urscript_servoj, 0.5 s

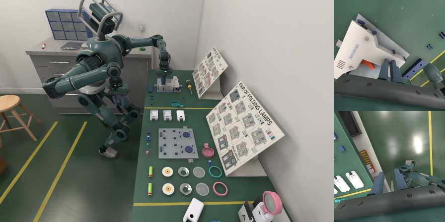R joints 122 90 -104 119 -81 105 109, 330 -409 120, 0 1 -100, -98 -19 -1, 29. L joints 99 16 -97 86 99 -86 -161, 475 21 56, 0 0 -100, -76 -65 0, 8. Torso joints 264. Base. Camera 761 -1130 695, -17 78 -61, 97 24 4
servoj([2.1235, 1.5697, -1.8162, 2.0722, -1.4084, 1.8293, 1.9023]) # right
rq_move(188) # right
servoj([1.7263, 0.2728, -1.7013, 1.4959, 1.7283, -1.4963, -2.8025]) # left
rq_move(237) # left
set_torso([0.264])
set_base([0.000, 0.000, 0.0000])

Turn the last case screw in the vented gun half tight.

servoj([2.1249, 1.5687, -1.8150, 2.0712, -1.4070, 1.8314, 1.9026]) # right
servoj([1.7377, 0.2715, -1.7144, 1.4956, 1.7401, -1.4874, -2.9029]) # left
rq_move(202) # left
set_torso([0.263])
